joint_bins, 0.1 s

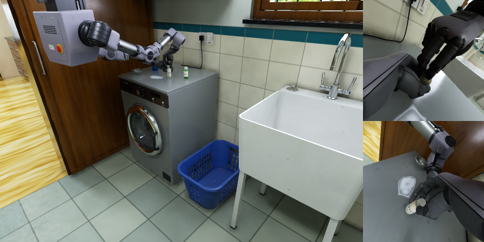R joints 58 -3 54 37 -106 -75, 645 -135 940, 0 0 -100, 0 100 0, 22, tips 16 27 124, 22 64 125, 5 64 124, -11 40 61, -27 38 55. L joints 52 -17 37 56 -63 -6, 646 -133 901, -36 -81 -46, -91 41 0, 23, tips 15 -29 124, 22 -67 125, 5 -68 125, -12 -43 55, -28 -40 51. Torso joints 421. Base. Camera -658 -1254 1384, 69 54 -48, 60 -80 -3

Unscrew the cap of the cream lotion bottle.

117 125 149 116 136 156 63 128 128 128 128 128 128 128 128 128 128 128 128 128 128 128 128 128 128 128 128 128 23 128 128 128 128 128 128 128 128 128 128 128 128 128 128 128 128 128 128 128
